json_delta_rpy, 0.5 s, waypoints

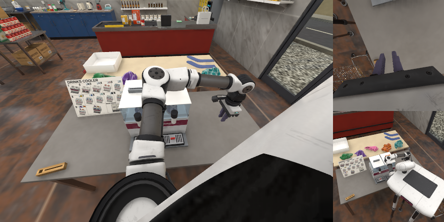R 416 -509 250, 1 0 -100, 91 -41 1, 20. Base. Camera 238 -40 742, 58 -34 -74, -51 -86 0

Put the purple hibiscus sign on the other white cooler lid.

{"arm": {"position": {"x": -140.6, "y": -90.2, "z": -114.0}, "rotation": {"roll": -0.8, "pitch": 0.1, "yaw": 1.1}}}
